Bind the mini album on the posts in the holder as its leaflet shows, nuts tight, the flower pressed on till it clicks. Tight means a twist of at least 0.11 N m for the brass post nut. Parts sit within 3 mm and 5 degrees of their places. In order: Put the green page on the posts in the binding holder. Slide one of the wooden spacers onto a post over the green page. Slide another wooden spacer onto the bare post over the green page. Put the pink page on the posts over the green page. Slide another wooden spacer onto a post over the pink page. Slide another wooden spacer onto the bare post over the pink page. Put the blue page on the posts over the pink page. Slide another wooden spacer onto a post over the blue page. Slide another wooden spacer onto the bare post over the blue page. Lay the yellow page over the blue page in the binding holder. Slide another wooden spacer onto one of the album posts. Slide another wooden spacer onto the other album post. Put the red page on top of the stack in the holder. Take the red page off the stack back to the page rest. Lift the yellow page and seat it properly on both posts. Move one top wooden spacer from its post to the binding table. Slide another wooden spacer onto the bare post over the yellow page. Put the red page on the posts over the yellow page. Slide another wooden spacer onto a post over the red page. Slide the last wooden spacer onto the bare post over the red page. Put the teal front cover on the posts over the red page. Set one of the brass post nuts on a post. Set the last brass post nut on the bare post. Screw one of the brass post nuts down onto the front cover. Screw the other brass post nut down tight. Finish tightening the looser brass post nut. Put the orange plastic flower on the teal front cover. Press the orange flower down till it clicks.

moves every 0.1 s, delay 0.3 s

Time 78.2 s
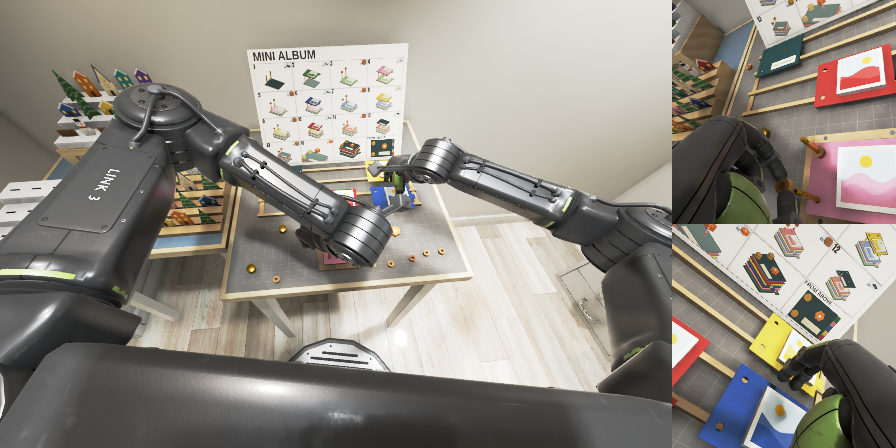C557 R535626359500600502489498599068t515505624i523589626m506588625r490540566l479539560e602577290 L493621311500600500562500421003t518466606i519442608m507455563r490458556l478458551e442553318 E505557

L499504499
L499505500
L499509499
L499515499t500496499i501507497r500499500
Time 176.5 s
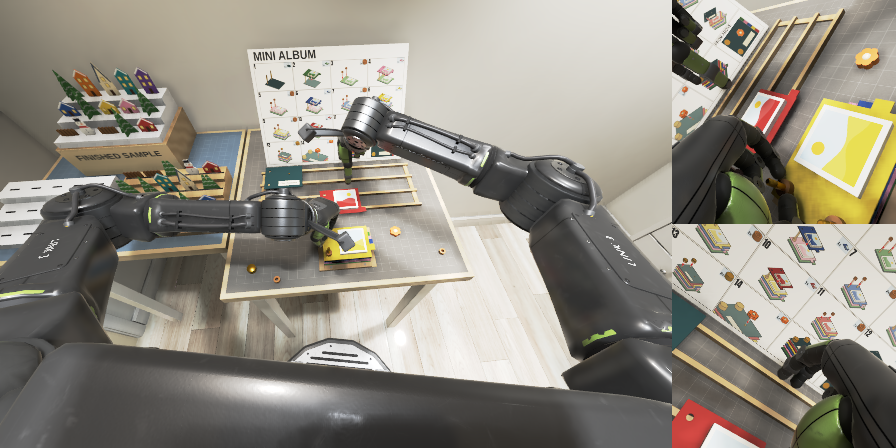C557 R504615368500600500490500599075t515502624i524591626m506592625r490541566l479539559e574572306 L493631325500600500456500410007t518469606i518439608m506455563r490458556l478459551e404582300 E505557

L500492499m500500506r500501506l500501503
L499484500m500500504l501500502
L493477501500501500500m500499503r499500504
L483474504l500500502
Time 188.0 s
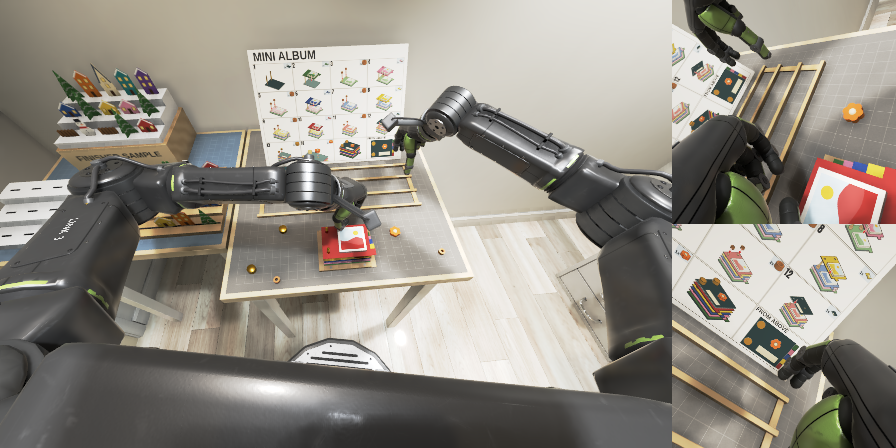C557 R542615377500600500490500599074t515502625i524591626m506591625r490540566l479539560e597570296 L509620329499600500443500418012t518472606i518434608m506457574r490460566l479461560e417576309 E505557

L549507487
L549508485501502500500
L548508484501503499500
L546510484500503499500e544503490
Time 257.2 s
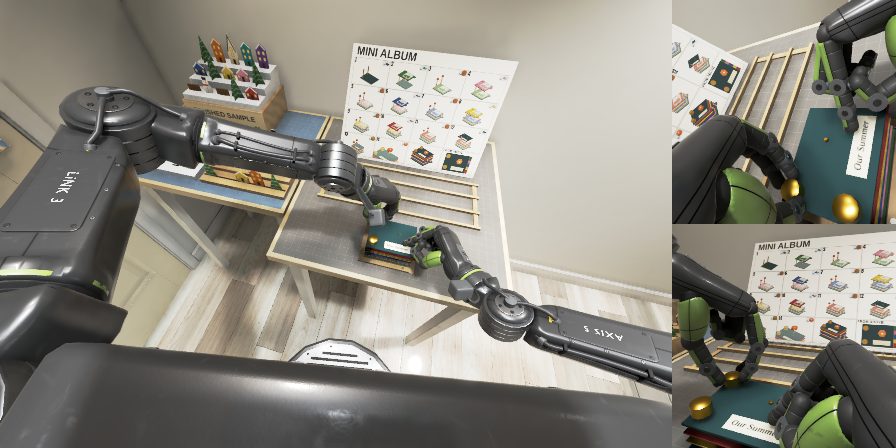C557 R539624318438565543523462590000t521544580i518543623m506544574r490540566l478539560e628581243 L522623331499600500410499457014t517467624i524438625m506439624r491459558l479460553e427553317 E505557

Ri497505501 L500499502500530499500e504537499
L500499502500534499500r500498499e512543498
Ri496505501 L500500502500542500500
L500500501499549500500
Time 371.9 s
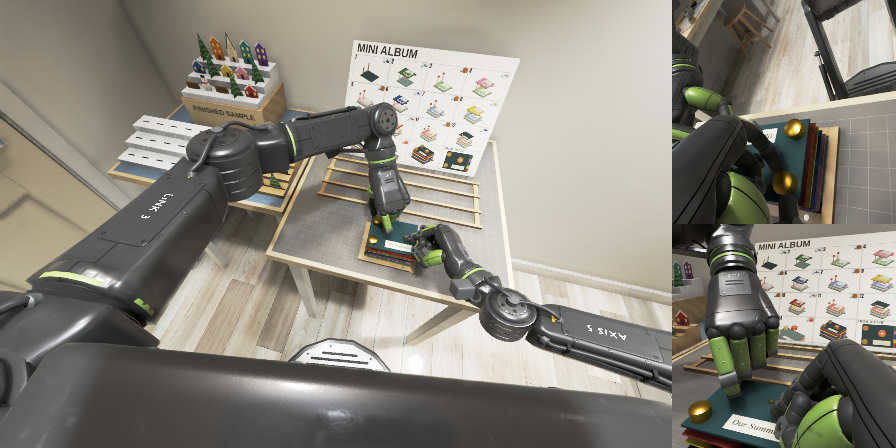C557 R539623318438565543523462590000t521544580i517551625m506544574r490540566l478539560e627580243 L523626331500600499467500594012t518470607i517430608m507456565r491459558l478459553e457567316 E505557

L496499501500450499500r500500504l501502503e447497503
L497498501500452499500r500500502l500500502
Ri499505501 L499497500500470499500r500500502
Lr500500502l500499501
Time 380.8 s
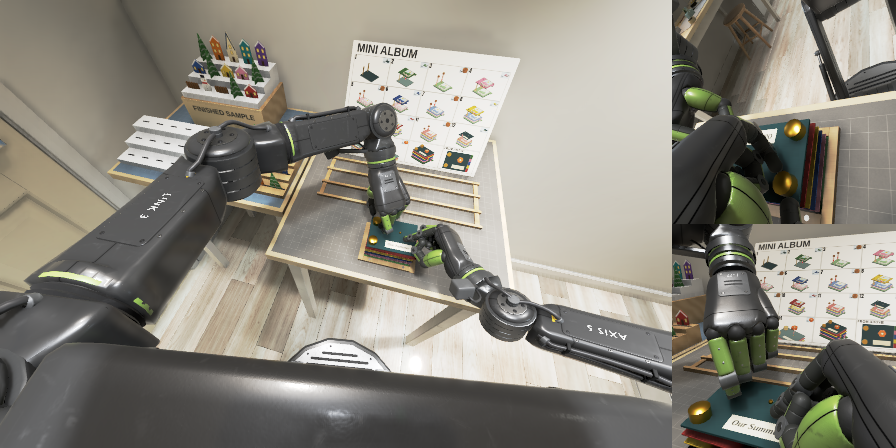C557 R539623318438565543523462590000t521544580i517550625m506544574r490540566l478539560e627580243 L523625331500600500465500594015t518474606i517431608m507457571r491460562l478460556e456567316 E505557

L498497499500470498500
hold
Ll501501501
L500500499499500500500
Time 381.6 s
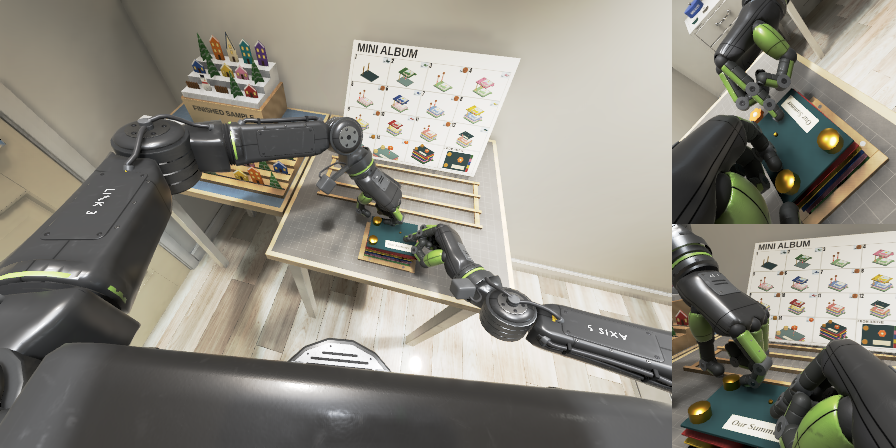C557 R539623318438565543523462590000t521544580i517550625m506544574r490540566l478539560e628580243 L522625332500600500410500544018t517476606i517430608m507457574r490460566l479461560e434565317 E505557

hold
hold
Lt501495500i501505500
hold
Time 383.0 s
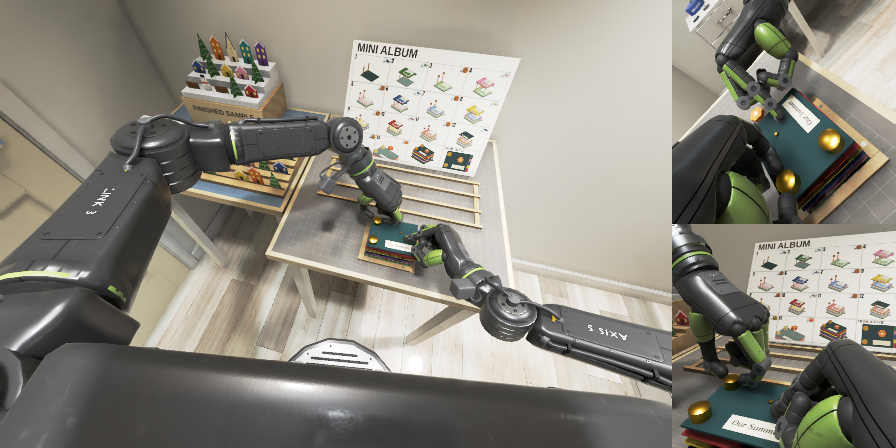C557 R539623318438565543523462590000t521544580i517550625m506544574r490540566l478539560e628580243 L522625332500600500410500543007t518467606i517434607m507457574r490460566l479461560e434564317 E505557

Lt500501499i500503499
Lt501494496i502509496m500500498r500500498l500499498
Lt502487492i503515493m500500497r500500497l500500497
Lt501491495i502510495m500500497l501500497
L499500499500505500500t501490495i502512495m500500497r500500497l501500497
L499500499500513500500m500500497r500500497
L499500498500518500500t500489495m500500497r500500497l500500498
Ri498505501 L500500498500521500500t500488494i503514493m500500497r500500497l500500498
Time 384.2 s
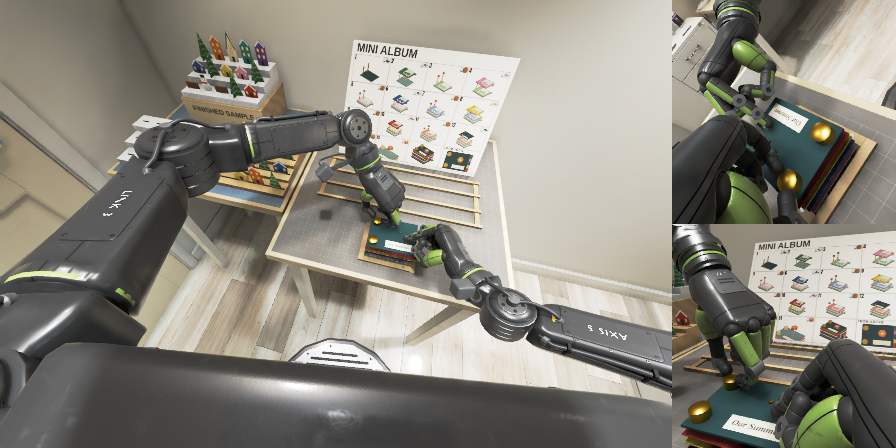C557 R539623318438565543523462590000t521544580i517551625m506544574r490540566l478539560e628580242 L523625332500600500425500566004t519465606i518436607m507457567r491460560l479461554e440566317 E505557

Ri499505501 L497501496500522501500
L497501496501521501500t501485491i504517490m500499499r500499499l500499499
L496501497500517500500t501492496i502509496
Lt500499500i499501500m500500501r500500501l500500501
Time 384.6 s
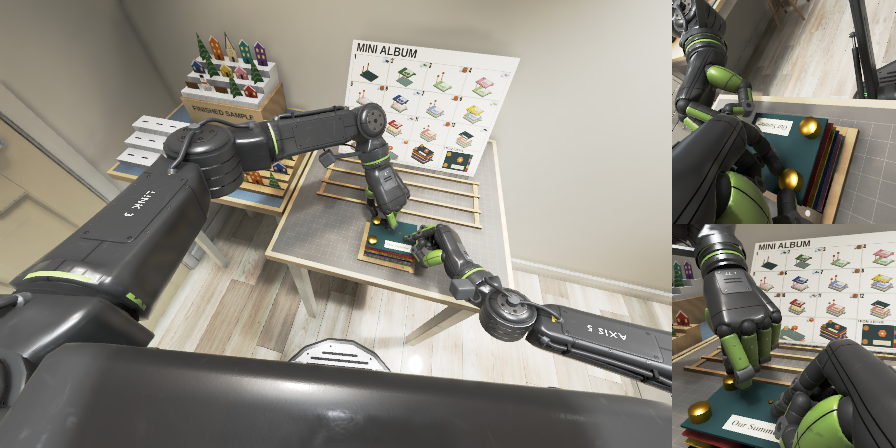C557 R538623318438565543523462590000t521544580i517550625m506544574r490540566l478539560e627580242 L523625332501600500449500586004t518465606i517436608m507456564r490459558l479460552e449567317 E505557

Lt501501500i494498500l500501501
Lt502504501i498496500
Lt501504500i499495500
hold
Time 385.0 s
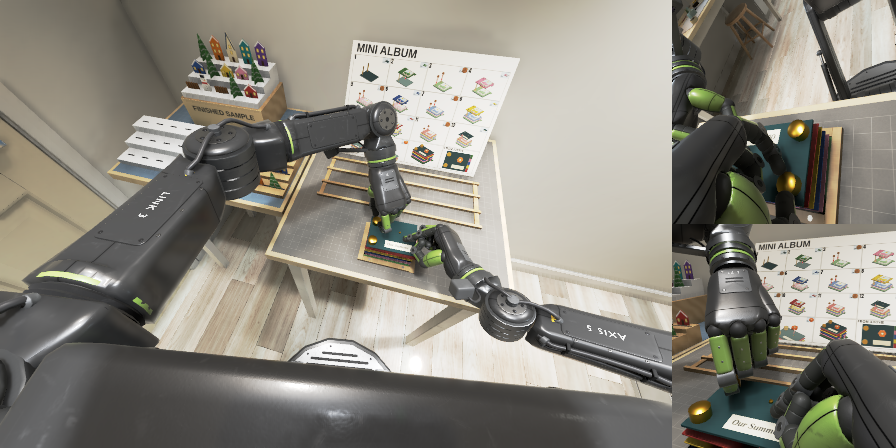C557 R539623318438565543523462590000t521544580i517551625m506544574r490540566l478539560e627580243 L523625331501600500466500594006t517466606i519435608m507455564r490459558l478459552e456566317 E505557

L500499499t500504501i499500500m500501503r500500502l501500502
Lt499504501i500501500m500501505l500500502
L499499500501489500500t499505500i500499500m500500506l501502503
L498499501501468500500t499504500m500500506r500500502l501502503e464500504
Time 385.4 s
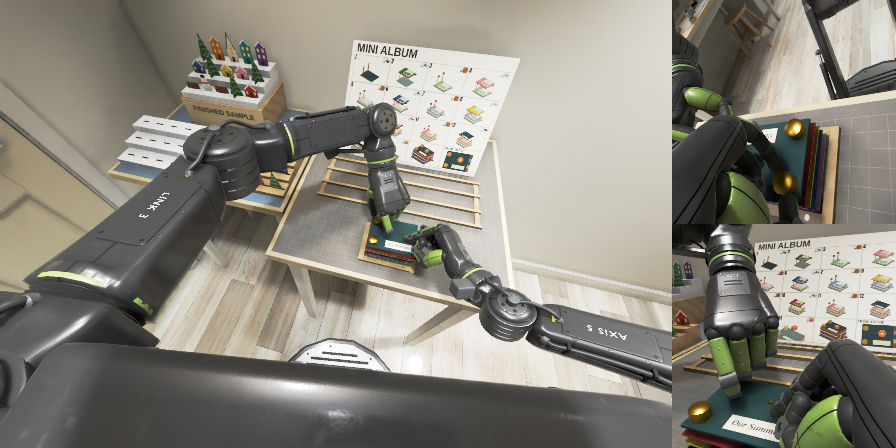C557 R539623318438565543523462590000t521544580i517550625m506544574r490540566l478539560e627580243 L523625331500600500466500594012t518470606i517430608m507455565r490459558l478460553e456567316 E505557

L497499501500453500500i500499500
Ri499504501 L497498501500449499500m500500503r500500502l500500502e447495500
L498498499500460498500r500500502
L499498499500481498500l500500502
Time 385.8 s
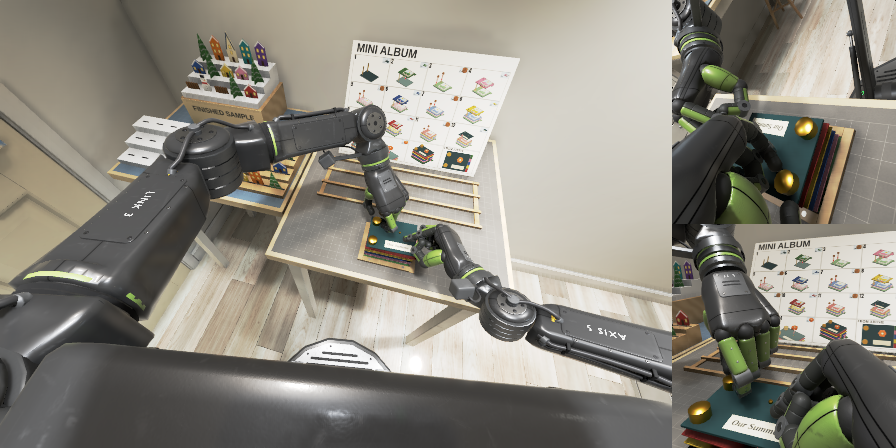C557 R539623318438565543523462590000t521544580i517550625m506544574r490540566l478539560e627580243 L523626332500600501446499584017t517475607i517430608m507456571r490459561l479462556e449567317 E505557

Ri499503500 Lr500500502
Lr499500502
Ll500499501
Ri499502500 L498499499499500500500r500500502
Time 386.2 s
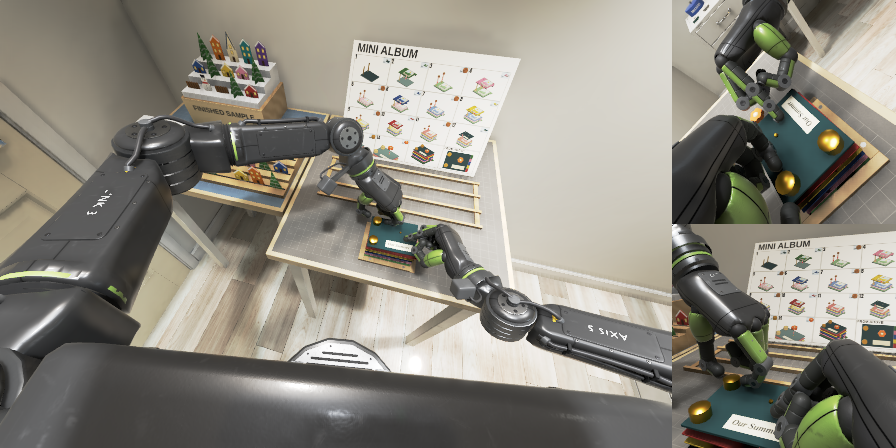C557 R539623318438565543523462590000t521544580i517551625m506544574r490540566l478539560e628580243 L523625332500600501410500543018t517476607i517430608m507456574r491459563l479462558e434565317 E505557

Ri499503500 L498499499
Lt500495500i500505500
L499499500
Li500505500
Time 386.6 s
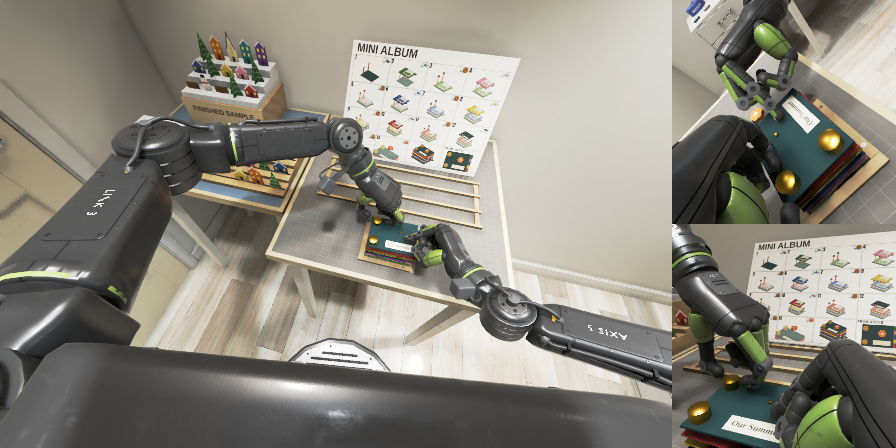C557 R539623318438565543523462590000t521544580i517550625m506544574r490540566l478539560e628580242 L522625332500600500410500543018t517476607i517430608m507456574r490459566l479461560e433565317 E505557

Li500501500
Ri499504500 Lt500499499
Lt500498499
Lt500497500
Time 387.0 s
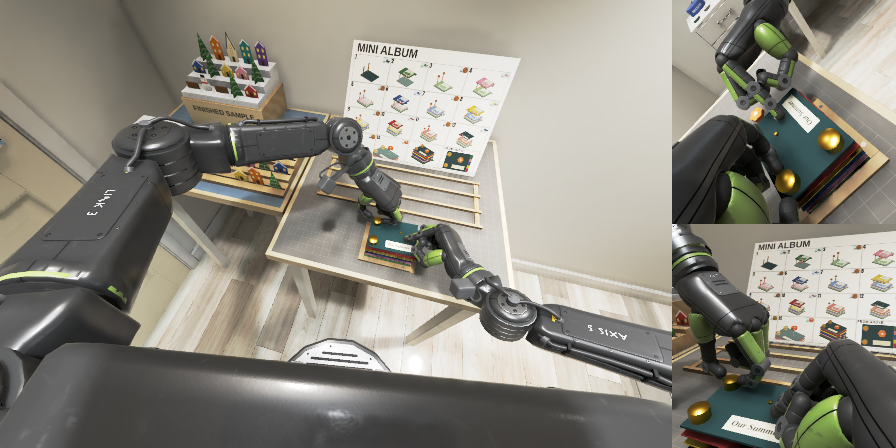C557 R539623318438565543523462590000t521544580i517550625m506544574r490540566l478539560e628580242 L522625332500600500410500543011t517472607i517434608m507456574r490459566l479461560e433565317 E505557

Lt500497500
Lt500497500
hold
Lt500498500
hold
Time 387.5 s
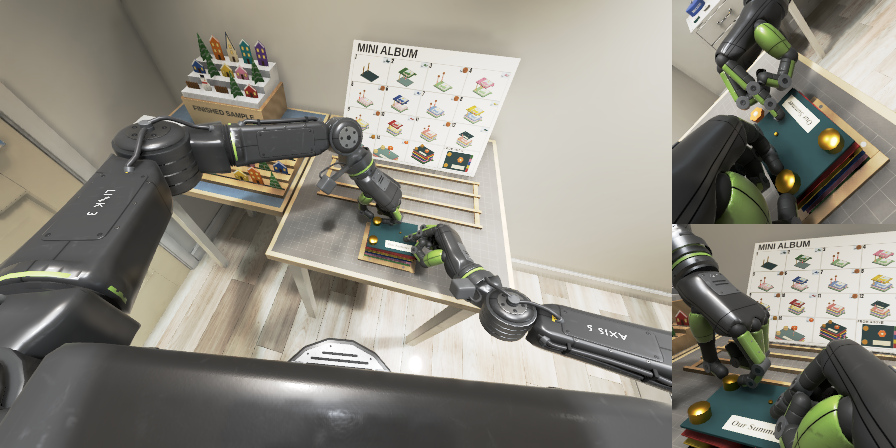C557 R539623318438565543523462590000t521544580i517550625m506544574r490540566l478539560e628580243 L522625332500600500410500543009t517469607i517434608m507456574r490459566l479461560e433565317 E505557

Ri499504500 Lt501500499i501504498
Lt501495496i502509496m500500497r500500497l500500498
Ri499505501 Ll501500497
Lt500494497i501508496m500500497r500500497
L498499499500505500500t501492496i502510495m500500497r500500497l501499497
L499499499500513500500t501491496i502511495m500500497
L499499499500519500500t501490495i502513494m500500497r500500497l500500498
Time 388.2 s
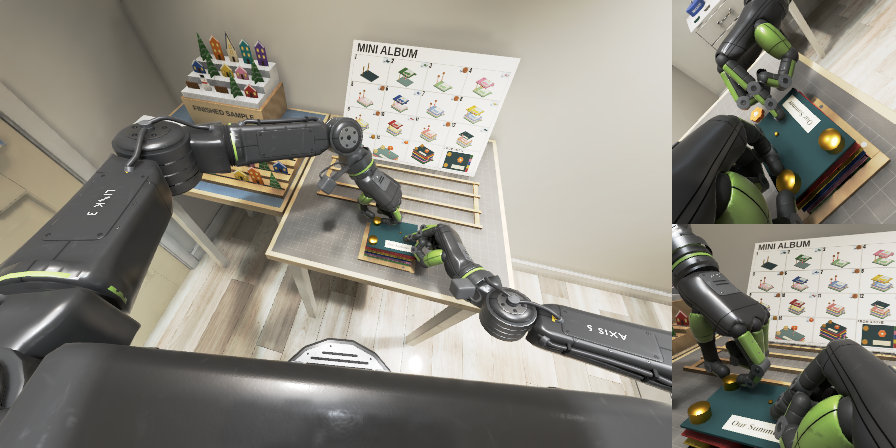C557 R539623318438565543523462590000t521544580i517550625m506544574r490540566l478539560e628580243 L522625332500600500410500543005t518466605i518436607m507456571r490459564l479461557e433565317 E505557

L499500498500521500500t501488494i503515493m500500497r500500497l500500498e520502501
L499500497500521501500t501487493i503516491m500500497l500500498
L498500497500521501500t501487493i504517490m500500497r500499497l500499498
L497501496499522500500m500500497l500499498
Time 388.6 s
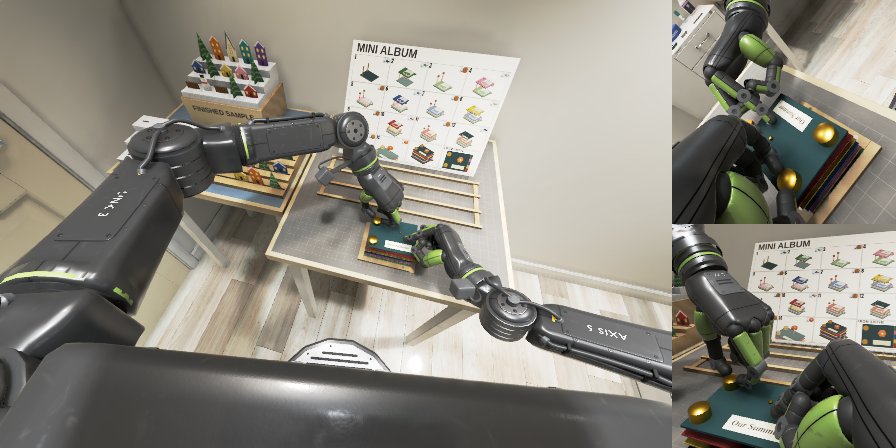C557 R539623318438565543523462590000t521544580i517550625m506544574r490540566l478539560e627580242 L523625332500600500418500557004t518465605i517435608m507456568r490459561l479460555e437566317 E505557

Ri498505501 L496501496499522500500m500499498
L494501496500522501500i496518488r499499499l500499499
L496501498500521501500
L497501499500517500500t503492496i495512493e520496498
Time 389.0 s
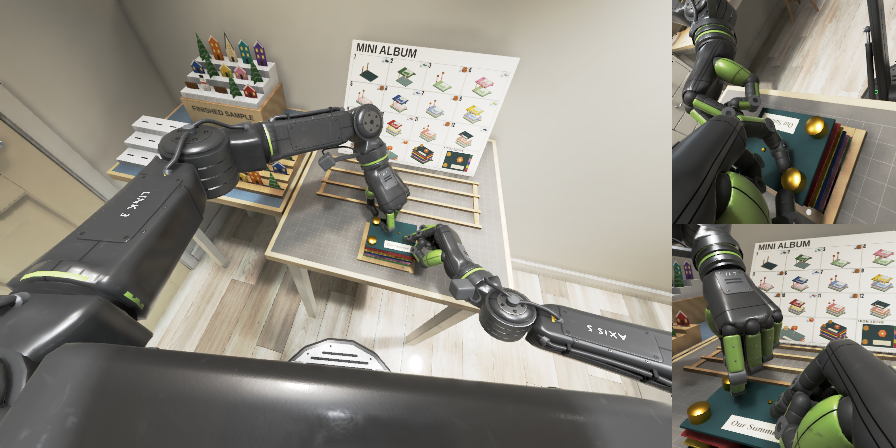C557 R538623318438565543523462590000t521544580i517550625m506544574r490540566l478539560e627580242 L523625332500600499443501582004t516465605i527436608m507456564r491459557l479459552e447567317 E505557

Lt501500500i504501500m500501500r501501500l500501500
Lt501502501i506499500
Lt500504501i505496500
Lt500505500i503496500
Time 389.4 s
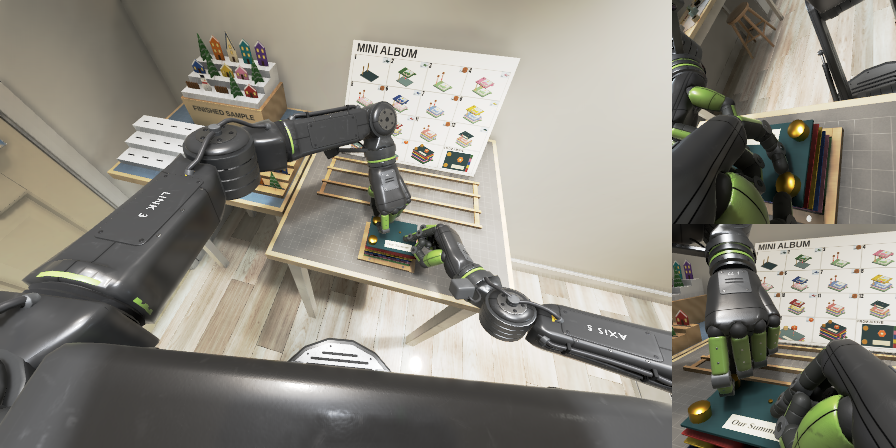C557 R539623318438565543523462590000t521544580i517551625m506544574r490540566l478539560e627580243 L523625331500600499465501594005t514466605i523436608m507455563r490458557l478458551e456566317 E505557

Lt500505501i499497501m500500502r500500502l501500501
Lt501504501i495498501m500500506r499501504l501501503
Lt502503500i493499500m500501507r499502504l500501503
L499499499500489500500t502504500i493498500m500500506r499500505l500501506
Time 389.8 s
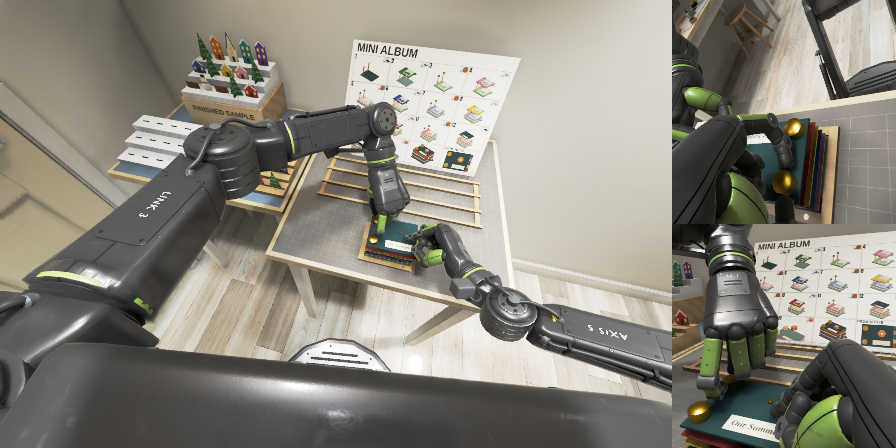C557 R539623318438565543523462590000t521544580i517550625m506544574r490540566l478539560e628580243 L523625331500600500466500594011t515470606i529433608m507456563r491459557l478459551e457566316 E505557

L498499500500468500500i494499500m499500505r500500504
L497499501500453500500r500499503e448499503
L496499501500449500500i497500499m500500502r500500502l500500502
L498498500500460499500r500500502
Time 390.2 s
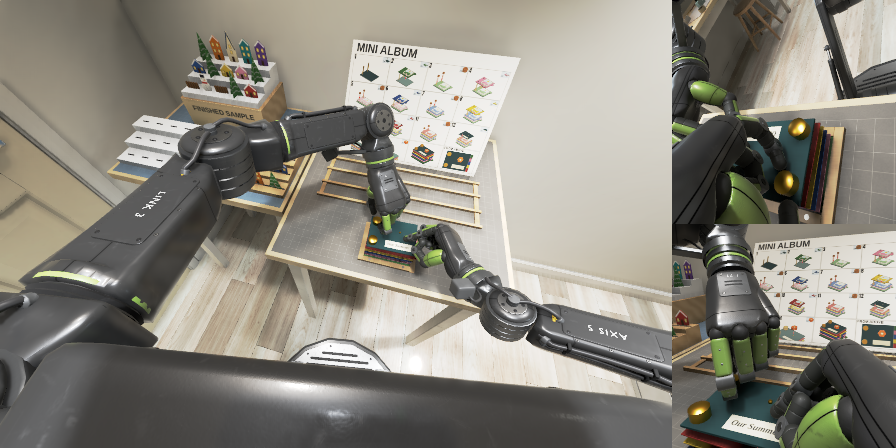C557 R539623318438565543523462590000t521544580i517551625m506544574r490540566l478539560e627580243 L523625331500600500454500589016t517475606i521430608m507457571r490460562l478461557e454566317 E505557

L499498499500481499500m500500501
Ri499504500 L500498499500495499500
hold
hold
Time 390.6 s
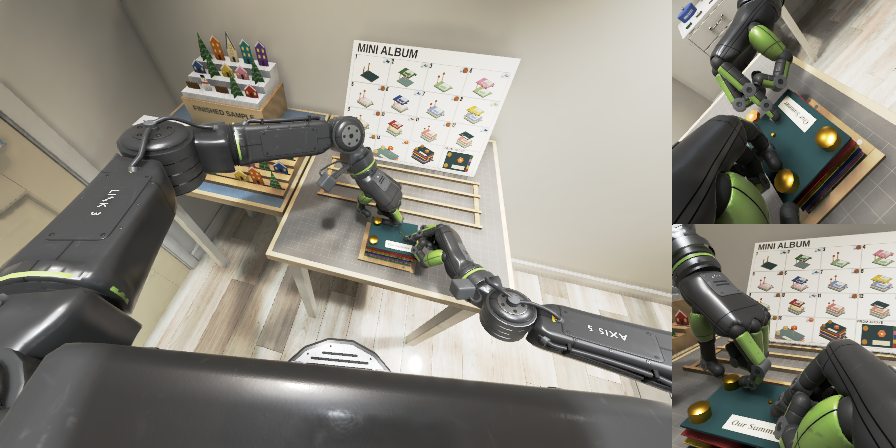C557 R539623318438565543523462590000t521544580i517551625m506544574r490540566l478539560e628580243 L522626332500600500410500545017t517476607i517430608m506457574r490460566l478461559e435565317 E505557

L499499499500511500500
L499499499500520500500t501495500i501505500
L500499499500514500500
L500500499500505500500i500505500
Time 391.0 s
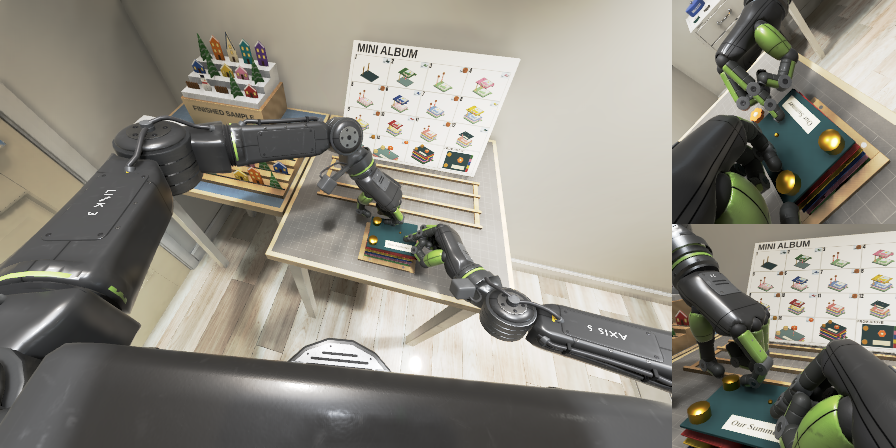C557 R539623318438565543523462590000t521544580i517550625m506544574r490540566l478539560e628580243 L522625332500600500411500545018t517476607i517430607m506457574r490460566l478461560e434565317 E505557

Lt500498500i500505500
L498499500i500499500
Lt500498500i500499500
Lt500497500
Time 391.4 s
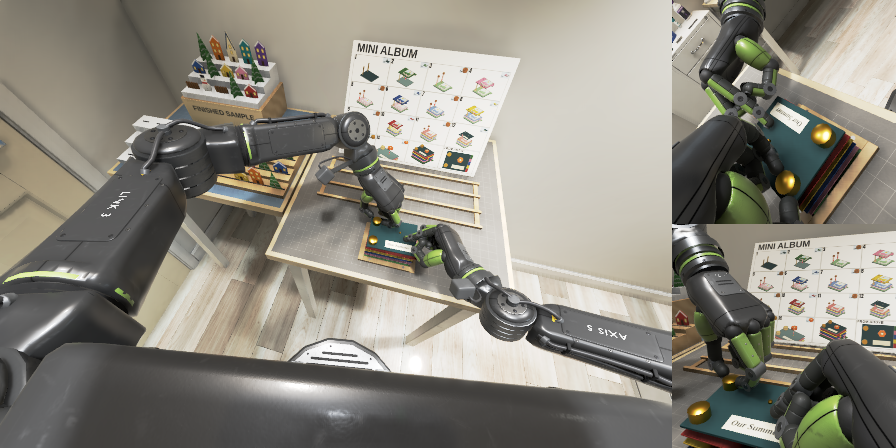C557 R539623318438565543523462590000t521544580i517550625m506544574r490540566l478539560e628580243 L523626331500600499420500560010t518471607i517435608m506457574r490460566l478461560e439567317 E505557

Lt500497500
Lt500497500
hold
Lt500498500
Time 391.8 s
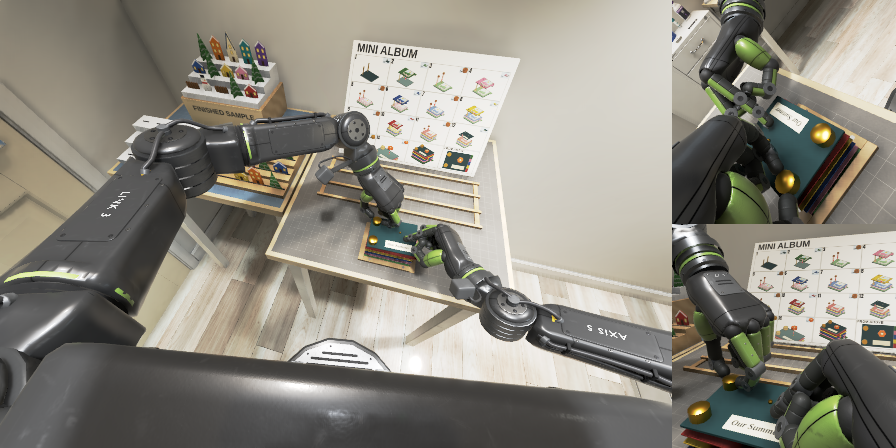C557 R539623318438565543523462590000t521544580i517550625m506544574r490540566l478539560e628580243 L523625332500600499420500560008t518468607i517434608m506457574r490460566l478461560e439567317 E505557

hold
Lt500501499i500503499
Lt500496497i501508497m500500497r500500498l501500498
L499499499500501500500t501495496i502509496r500500497
L499500499500508500500t501494496i502509496m500500497r500500497l501499497
L499500499500516500500t501492496i502510495m500500497r500500497e517498501
L499500498500519500500t501491495i502512494m500500497r500500497l501500498
L499499498500519500500t500489494i502513493m500500497r500500497l500500498
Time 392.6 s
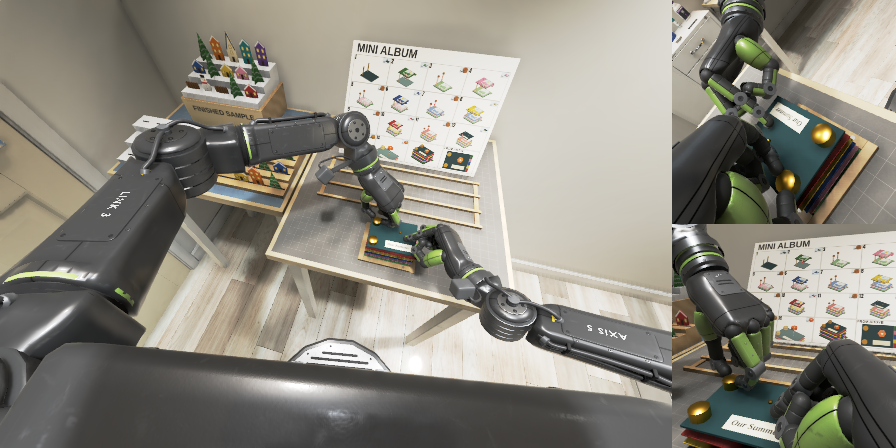C557 R539623318438565543523462590000t521544580i517550625m506544574r490540566l478539560e628580243 L523625332500600499420500560005t518466606i518435608m506457573r490460565l479461559e439567317 E505557

L499500498500520500500t500487493i503515492m500500497r500500497l500500498
L499500498500520500500t500485492i503516491m500500497l500500498
L498500498500520500500m500500497r500499497l500499498
L498500498500519500500t500489495i503513494r500499498
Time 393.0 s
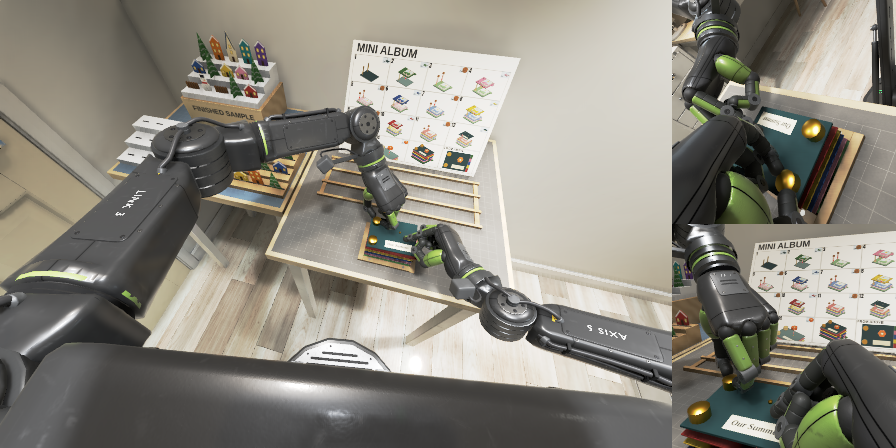C557 R539623318438565543523462590000t521544580i517550625m506544574r490540566l478539560e627580243 L523625332500600500438500579005t519466605i518435607m506457568r490460561l479460555e446566317 E505557

L497500498500512501500t500497498i501505498m500500501r500500501l500500501
Lt500502500i500499500m500500502
Lt500504502i500497500
Lt500505502i499495500
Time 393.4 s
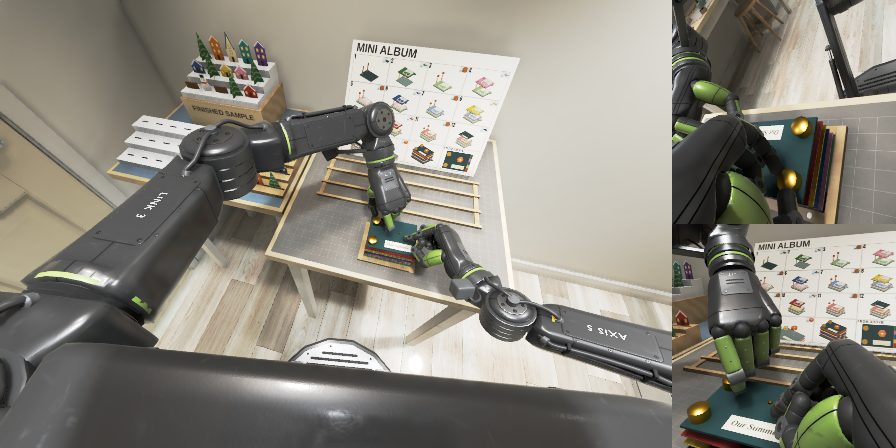C557 R539623318438565543523462590000t521544580i517550625m506544574r490540566l478539560e627580242 L523625331501600499460501592004t519465605i517435608m506457565r490460558l479459553e456567316 E505557

Lt500504501
hold
Lt499503500i500501500m500500504r500500502l501501502
L499499499500496500500t498505501i500499500m500500505r500501503l501501504
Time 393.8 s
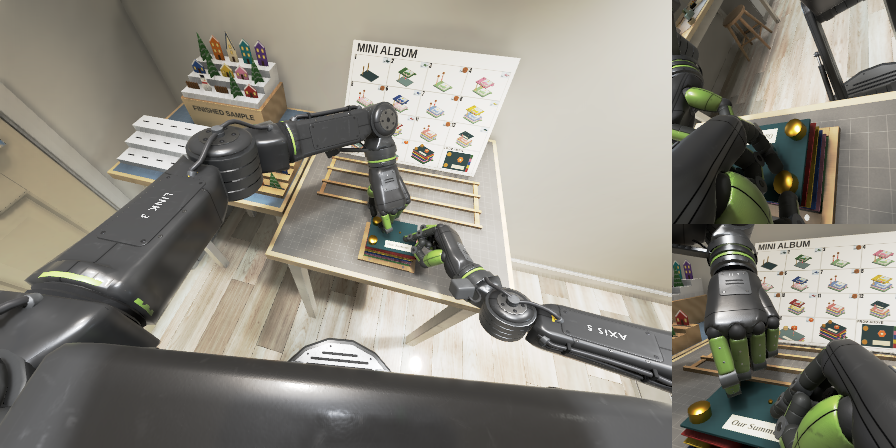C557 R539623318438565544523462590000t521544580i517551625m506544574r490540566l478539560e627580243 L523625331499600499467500594009t519469606i517432608m506457567r490460559l478460554e457567316 E505557

L499499500501478500500t498505501m500500505r500500502l500501504e476499504
L498499501501459500500t499503500i500499500m500500504r500500502l500500503
L496499501500450499500r500500502e446496503
L497498500500452498500t500501499
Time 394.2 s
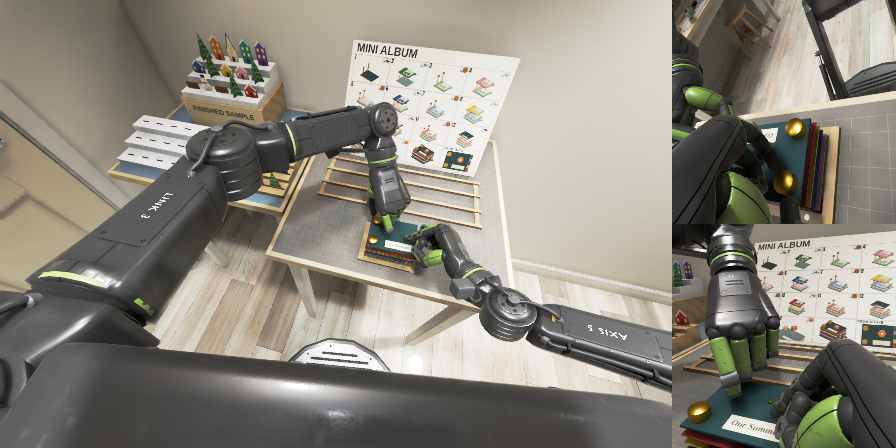C557 R539623318438565543523462590000t521544580i517550625m506544574r490540566l478539560e627580243 L523625331499600499465500594014t518473607i517431608m506457570r491460561l479461556e457567316 E505557

L499497499500470499500r500500502l500500501
hold
L500499500500498499500
Lr499499501
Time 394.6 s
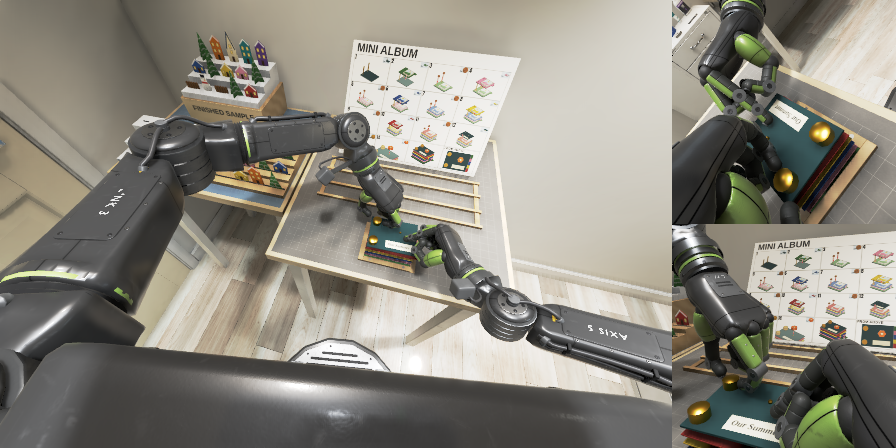C557 R539623318438565543523462590000t521544580i517550625m506544574r490540566l478539560e628580242 L522626332499600500414499551018t517476607i517430608m506457574r491461564l479461559e436565317 E505557

hold
R499500499
R499494499
R502487500 L499498499
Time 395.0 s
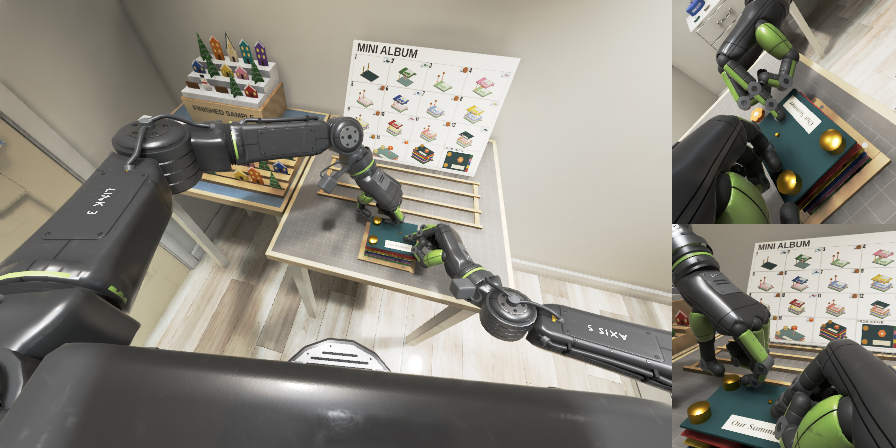C557 R539623318438565543523462590000t521544580i517550625m506544574r490540566l478539560e628580242 L523625332500600499410500543018t517476606i517430608m506457574r490460565l478461560e434564317 E505557

R514481499i500501500 L499492499
R527480497i500498500 L501486500t499503500i499497499
R538483495 L515486503500499500500
R542488495 L528490506500498500500i500498500
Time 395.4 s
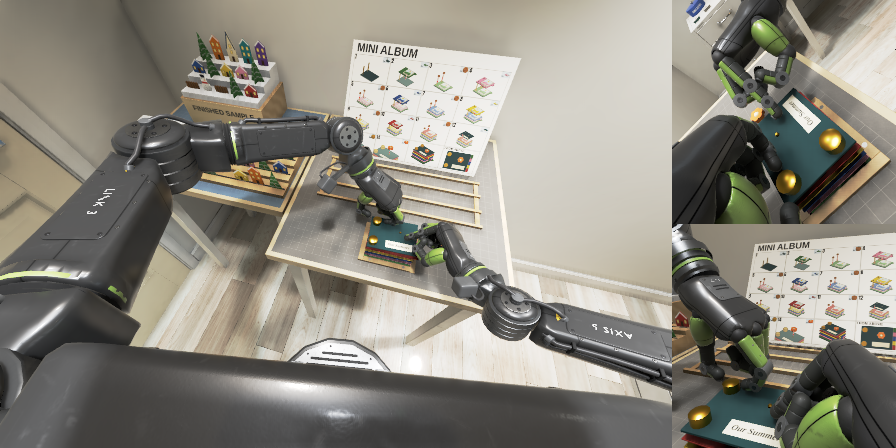C557 R539621318438566543523463590000t521544580i517550625m506544574r490540566l478539560e628578242 L523625332500600499410500543018t517476606i517430608m506457574r490460566l478461560e434564317 E505557

R530493497 L525494504
R515496498 L513498502501499500500
R506497499 L506500501
R505497499 L505500500
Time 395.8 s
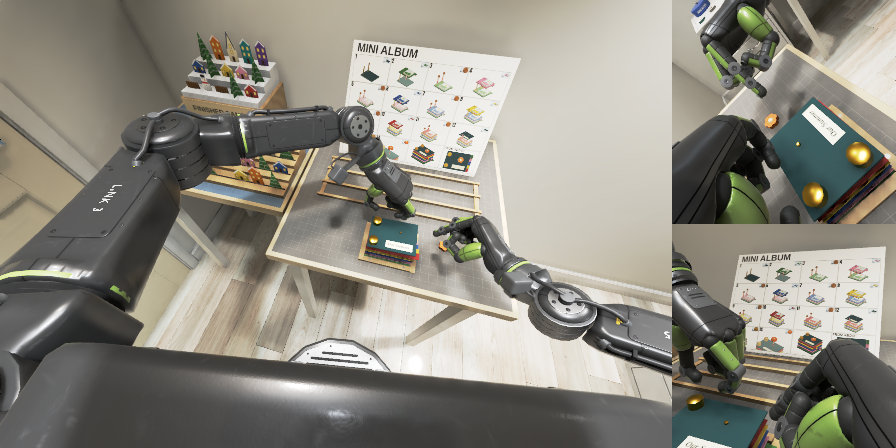C557 R555614317438566543523463590000t521544580i517548625m506544574r490540566l478539560e633561232 L529620333500600499409500542022t516479606i517427607m506457574r490460566l478461560e440563318 E505557

R506497499 L506499500500499500500
R507498498 L507499500e509496500
R507498498 L507499500
R507498499 L507500500
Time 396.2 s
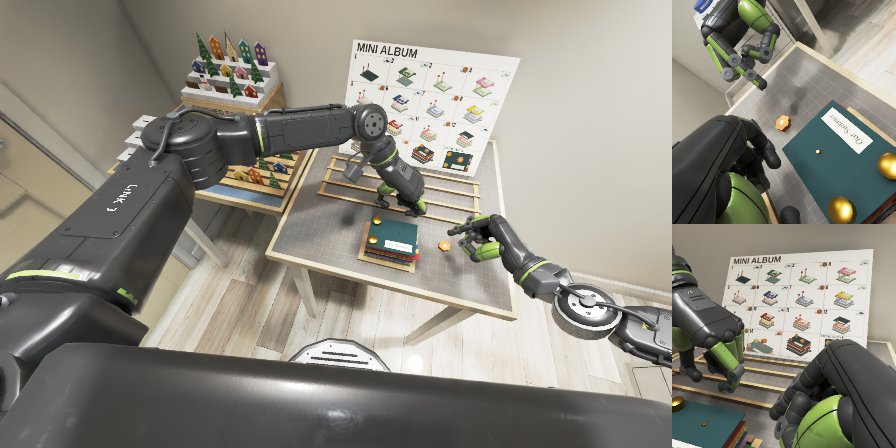C557 R560613316438566543523463590000t521544580i517548625m506544574r490540566l478539560e633555229 L534620334500600500409500541022t516479606i517427608m506457574r490460566l478461560e444563318 E505557

R506497499 L507500500500499499500
R506497499 L506499500
R506497499 L506499500
R506497499 L507499500
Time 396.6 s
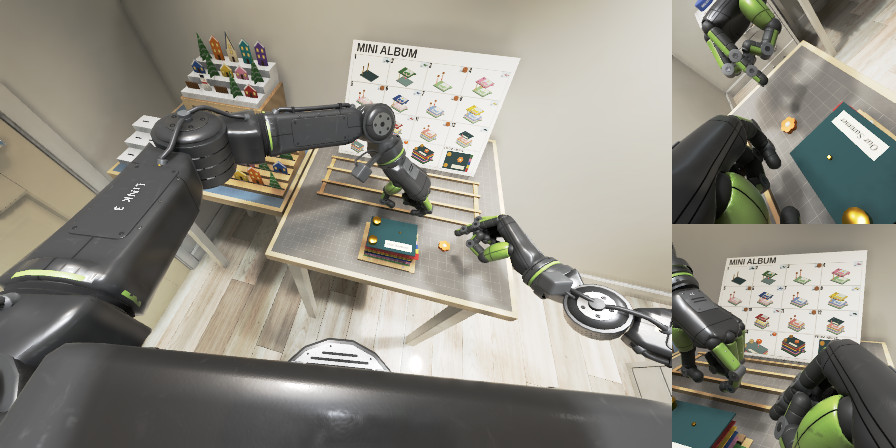C557 R564612316438566543523463590000t521544580i517548625m506544574r490540566l478539560e633552228 L537620335499600500408500540022t516479606i517427608m506457574r490460566l478461560e448562318 E505557

R507497499e499499491 L507500499500499500500
R508497499500500499500 L507500498
R508497499 L507499497
R506498498e497518477 L506499497501499500500e505500498
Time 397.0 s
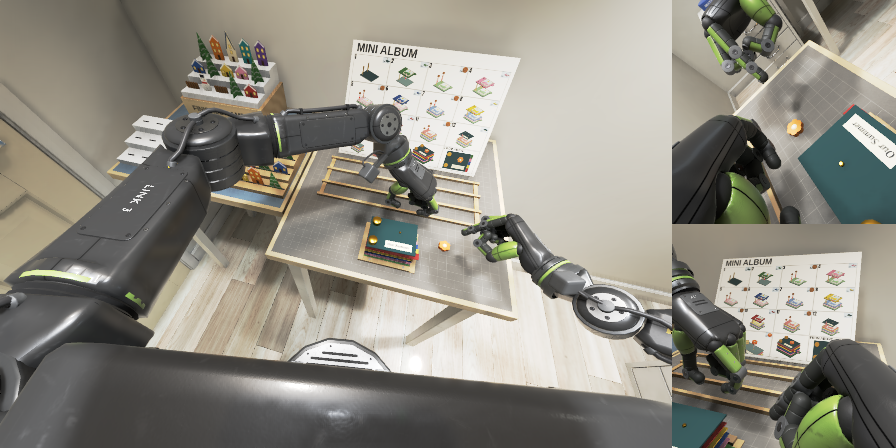C557 R567611316438566543523463590000t521544580i517548625m506544574r490540566l478539560e633550226 L541621335500600500408500539022t516479606i517427608m506457574r490460566l478461560e451563317 E505557

R505497498e496520476 L506499497e507499499
R505494499501499502500e495519477 L506499496
R506495499e495517480 L506499497
R506498499e495516483 L506501497500499500500
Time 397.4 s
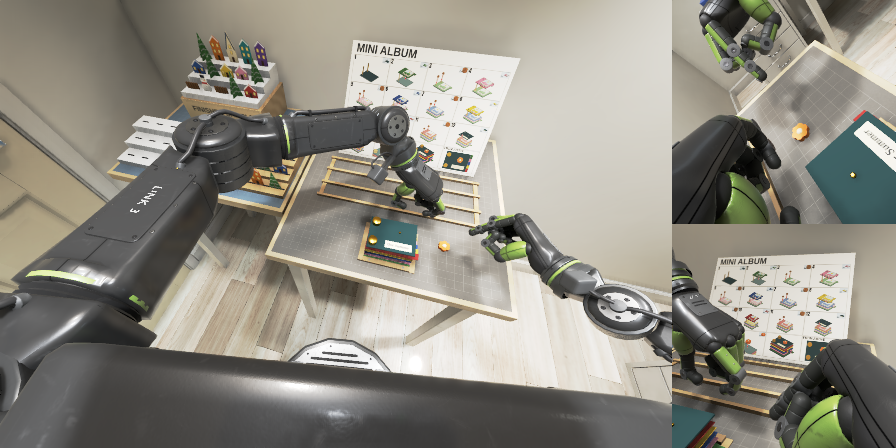C557 R571611316440567543523463590000t521544580i517548625m506544574r490540566l478539560e632551221 L544621335500600500408500538022t516479606i517427608m506457574r490460566l478461560e454562317 E505557

R506497499500500500500e496511486 L507499497
R505497499e496508489 L506499497500499500500e507505498
R505497499 L506500497
R506496499 L506499497
